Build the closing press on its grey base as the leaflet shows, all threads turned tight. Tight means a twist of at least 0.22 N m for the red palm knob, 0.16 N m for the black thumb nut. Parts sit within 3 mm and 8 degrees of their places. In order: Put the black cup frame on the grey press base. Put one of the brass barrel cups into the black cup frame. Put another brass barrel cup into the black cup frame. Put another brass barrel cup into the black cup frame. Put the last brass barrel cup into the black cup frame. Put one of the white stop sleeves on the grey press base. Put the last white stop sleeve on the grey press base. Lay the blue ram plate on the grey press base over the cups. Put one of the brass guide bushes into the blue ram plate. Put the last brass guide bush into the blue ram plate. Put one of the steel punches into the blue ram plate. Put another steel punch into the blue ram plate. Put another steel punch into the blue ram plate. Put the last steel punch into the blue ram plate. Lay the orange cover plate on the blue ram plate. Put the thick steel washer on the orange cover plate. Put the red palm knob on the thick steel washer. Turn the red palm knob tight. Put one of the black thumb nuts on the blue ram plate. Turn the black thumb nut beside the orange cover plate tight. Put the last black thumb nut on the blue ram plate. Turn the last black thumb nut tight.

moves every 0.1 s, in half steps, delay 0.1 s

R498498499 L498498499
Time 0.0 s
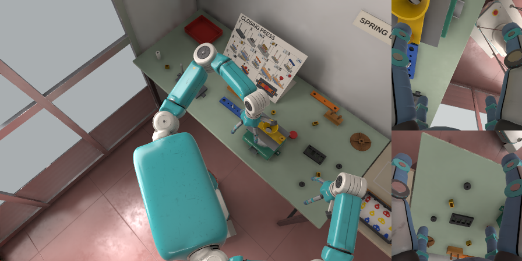C567 R610763291500600500467500594126t500427623i572500623m500572623r428500623e580719226 L543753365500600500534500406126t500573623i573500623m500427623r427500623e501711422

R497490500e502508501 L498492499
R497476500e503512505 L497476500e507504501
R497460500e502506507 L497458500e510500501
R498448499e501496508 L498450499e510488498
R498446499e501490511 L498448499e508480497
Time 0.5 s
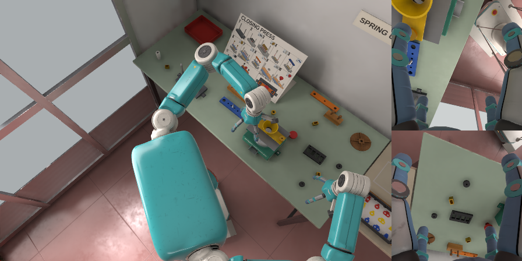C567 R610757291500600500467500594126t500427623i572500623m500572623r428500623e580720227 L543747365500600500534500406126t500573623i573500623m500427623r427500623e502710422

R498450499e498486511 L498450499e505478497
R498462499e499492510 L498460499e505482497
R498478499e498502509 L498476499e506492500
R500492500e499508507 Le504504501
hold
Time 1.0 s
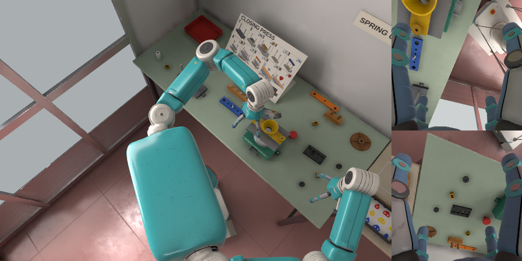C567 R610747291499600500467500594126t500427623i572500623m500572623r428500623e580718230 L543737364500600500534500406126t500573623i573500623m500427623r427500623e504706421

L497500500
hold
hold
E509500
E533500
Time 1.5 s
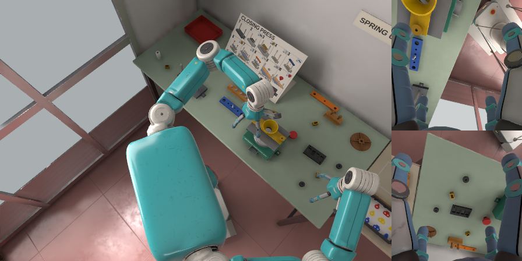C567 R610747291500600500467500594126t500427623i572500623m500572623r428500623e580718231 L543738364500600500534500406126t500573623i573500623m500427623r427500623e504706421

E566500
E596500
E611500
E607500
E583500
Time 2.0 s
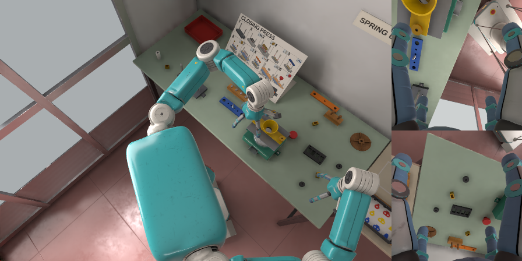C567 R610747291500600500467500594126t500427623i572500623m500572623r428500623e580718231 L543738364500600500534500406126t500573623i573500623m500427623r427500623e504706421

hold
hold
hold
hold
hold
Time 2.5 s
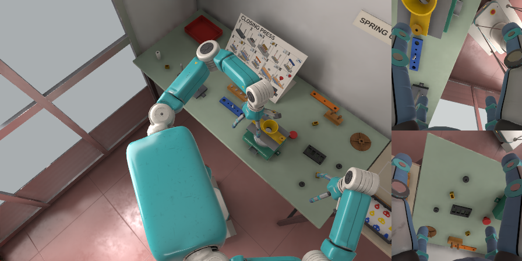C567 R610747291500600500467500594126t500427623i572500623m500572623r428500623e580718231 L543738364500600500534500406126t500573623i573500623m500427623r427500623e504706421

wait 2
R486510458500510500500t500507500i494500500m500494500r506500500e498496447
R477524415500520500500t500512500i488500500m500488500r512500500e490488394
R472530392500524500500t500511500i489500500m500489500r511500500e480478373
R471528396500524500500t500509499i490500499m500490499r510500499e473486387
R471532400500524500500t500506500i490500500m500490500r510500500e466504395
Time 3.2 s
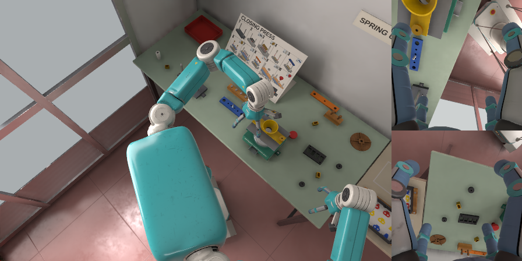C567 R607752277500600500478500597111t500438624i562500624m500562624r438500624e578716213 L543737364500600500534500406126t500573623i573500623m500427623r427500623e504706421

R473530399500522500500t500505500i496500500m500496500r504500500
R473530397500522502500t500505500i495500500m500495500r505500500
R473528399500524500500t500499501i493500500m500493500r507500500
R473526399500524500500t500513501i472500497m500472497r528500497
R473524397500522500500t500502500i499500500m500499500r501500500
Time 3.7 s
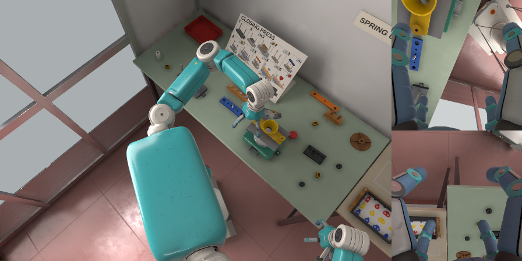C567 R599761249500600500500500600093t500446624i552500623m500552623r448500623e566716186 L543737364500600500534500406126t500573623i573500623m500427623r427500623e504707421

R473520397500522500500t500507499i495500500m500495500r505500500
R471516398500524500500t500496498i513500500m500513500r487500500
R471512398500524500500t500497500
R471508396500522500500t500497500
R471504396500522500500t500499500
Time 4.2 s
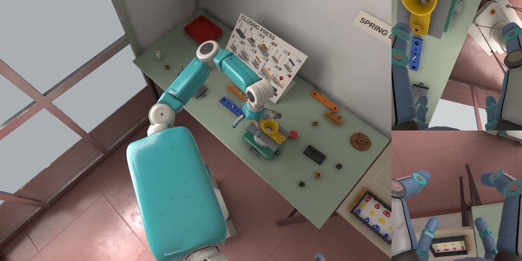C567 R591767219500600500523500597088t500449623i549500623m500549623r451500623e541705164 L543737364500600500534500406126t500573623i573500623m500427623r427500623e504707421

R469500396500524500500
R469500396500524500500
R469502396500524500500
R467508397500524500500
R465512399500522502500
